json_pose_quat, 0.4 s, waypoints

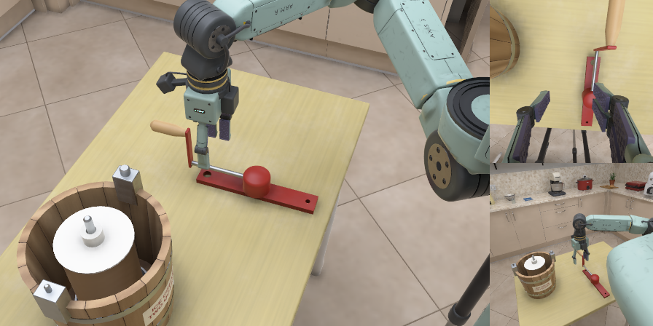R 629 110 177, 0 0 -100, 27 -96 0, 66. Base. Camera 222 649 887, 35 -56 -75, -85 -53 0
{"arm": {"position": [0.629, 0.110, 0.177], "rotation": [0.002, -0.991, -0.134, -0.002], "gripper": 0.066}, "base": [0.000, 0.000, 0.000]}

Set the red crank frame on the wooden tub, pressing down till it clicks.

{"arm": {"position": [0.623, 0.043, 0.089], "rotation": [0.001, -0.993, -0.117, 0.001]}}
